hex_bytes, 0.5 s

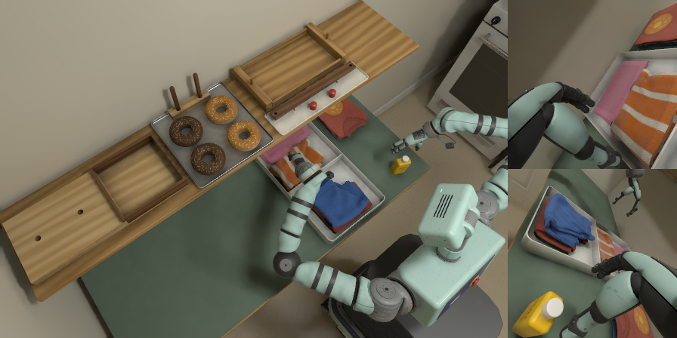R 582 1310 738, -4 100 0, -99 -4 -12, 81, tips 12 -9 104, 18 87 105, 4 87 105. L 152 1285 650, -6 99 12, 34 13 -93, 70, tips 13 2 104, 18 -81 106, 4 -80 106. Base. Camera 1473, -1 89 45, 100 1 0

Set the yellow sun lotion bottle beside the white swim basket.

88775593681081B6E70088008008008008008008007F1800800800800800800800211800800800800800800800800800800800800
